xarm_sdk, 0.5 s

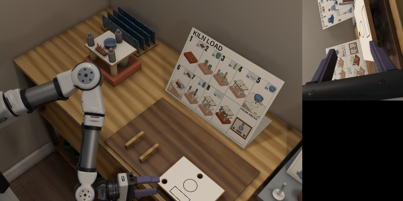R 367 -544 98, 60 -79 -16, -17 7 -98, 60. Base. Camera -99 -782 1154, 57 30 -77, 45 -89 -1
arm.set_servo_cartesian([366.8, -544.1, 97.7, -99.0, -5.4, -142.0])
arm.set_gripper_position(463)
base.move(0.0, 0.0, 0.0)

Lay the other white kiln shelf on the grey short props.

arm.set_servo_cartesian([386.5, -568.1, 66.2, -99.0, -5.4, -142.0])
